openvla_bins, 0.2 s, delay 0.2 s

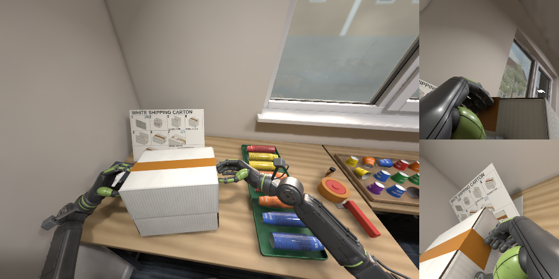R 39 122 508, -98 20 8, -3 -53 85, 46, tips 14 16 124, 22 77 125, 4 77 125, -13 78 122, -27 80 110. L -277 141 483, 100 -5 6, 6 99 -8, 51, tips 13 -11 125, 21 -77 125, 4 -77 125, -13 -78 122, -27 -80 109. Base. Head -5 38. Camera 618, 0 -79 -61

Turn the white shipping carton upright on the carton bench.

132 121 130 101 130 127 123 129 128 128 128 128 128 128 128 128 128 128 128 128 128 128 132 119 132 101 128 127 90 128 138 130 128 122 129 128 125 129 128 128 128 128 128 128 128 128 128 128 128
